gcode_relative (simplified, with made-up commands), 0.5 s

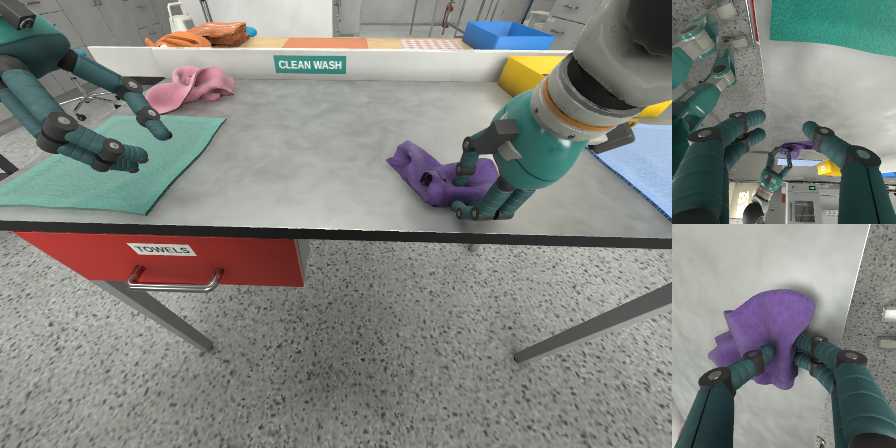R 401 -233 827, 41 -6 -91, -90 11 -42, 20, tips 0 -19 146, 12 18 147, -12 18 147. L 469 162 902, -12 -57 -82, 98 -21 0, 41, tips 0 29 146, 12 -28 147, -12 -28 147. Base. Head -10 48. Camera 186 -14 1037, 66 -12 -74, -17 -98 0

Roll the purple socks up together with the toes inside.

T1 G91 G1 X0.5 Y0.1 Z-2.1 A0.0 B0.0 C0.0 S0.0
T1 M100 (thumb) 0.0 8.2 -0.4
T1 M100 (index) 0.0 -7.2 0.3
T1 M100 (middle) 0.0 -7.0 0.3
T2 G91 G1 X0.0 Y0.0 Z0.0 A0.0 B0.0 C0.0 S40.8
